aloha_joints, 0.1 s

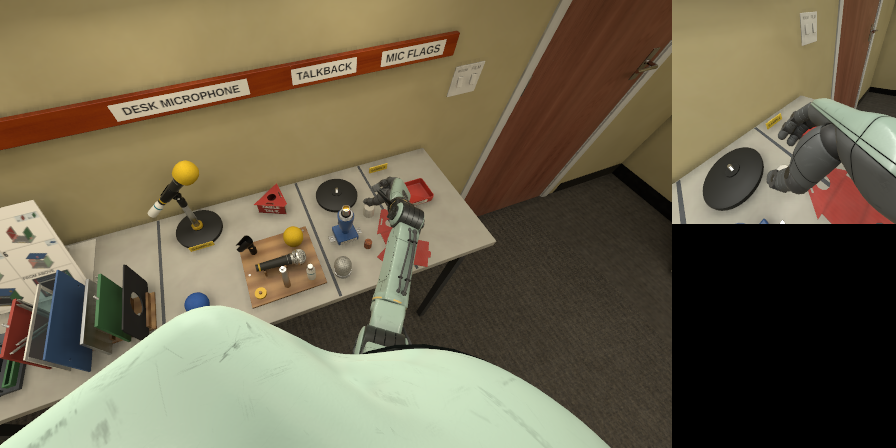R joints -30 19 76 21 -44 32, 629 440 132, -6 70 -72, 100 9 0, 56, tips 20 19 149, 31 94 150, 8 94 150, -13 48 79. Torso joints 806. Base. Head 46 55. Camera 80 52 915, 39 41 -82, 72 -69 0
[-0.525, 0.331, 1.334, 0.374, -0.763, 0.561, 0.49, 0.020, 0.019, 0.149, 0.031, 0.094, 0.150, 0.008, 0.094, 0.150, -0.013, 0.048, 0.079, 0.806, 0.000, 0.000, 0.000, 0.808, 0.967]

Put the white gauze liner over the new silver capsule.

[-0.494, 0.336, 1.172, 0.613, -0.588, 0.382, 0.49, 0.020, 0.019, 0.149, 0.031, 0.094, 0.150, 0.008, 0.094, 0.150, -0.013, 0.048, 0.080, 0.806, 0.000, 0.000, 0.000, 0.808, 0.966]
